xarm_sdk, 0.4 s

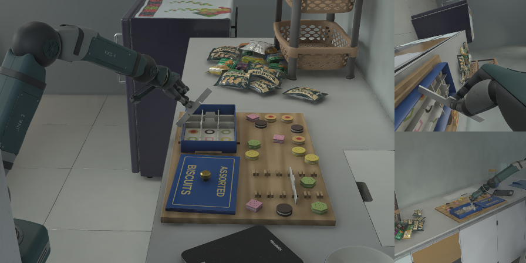R 646 -372 131, 16 -59 -79, 99 6 15, 0, tips 15 38 124, 17 51 126, 6 45 65. Base. Camera -873 -536 783, 89 8 -44, 9 -100 -1
arm.set_servo_cartesian([645.7, -371.9, 131.2, 169.4, 36.6, 87.2])
arm.set_gripper_position(0)
arm.move_thumb(15.0, 37.9, 124.5)
arm.move_index(16.6, 51.2, 125.5)
arm.move_middle(6.2, 45.0, 64.7)
base.move(0.0, 0.0, 0.0)

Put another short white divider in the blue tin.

arm.set_servo_cartesian([647.0, -415.5, 102.4, 168.7, 41.7, 86.7])
arm.move_thumb(15.9, 45.0, 122.5)
arm.move_index(17.5, 44.2, 123.8)
arm.move_middle(6.3, 45.0, 64.6)
base.move(0.2, 0.0, 0.0)
